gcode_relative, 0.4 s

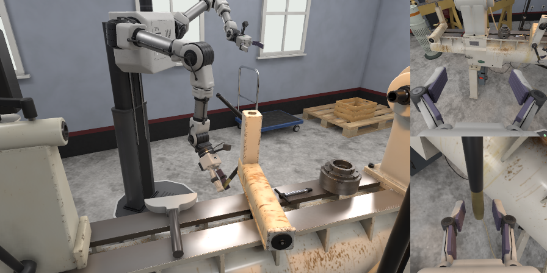R 576 -408 800, 62 -43 -66, -21 -90 38, 45. L 539 271 1229, 74 -62 -26, -66 -74 -11, 96. Camera 807 -1201 1382, -32 85 -41, 94 35 -1

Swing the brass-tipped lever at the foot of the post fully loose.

T1 G91 G1 X-46.2 Y38.3 Z57.6 A0.2 B0.2 C0.0 S96.0
T2 G91 G1 X-1.9 Y0.0 Z0.6
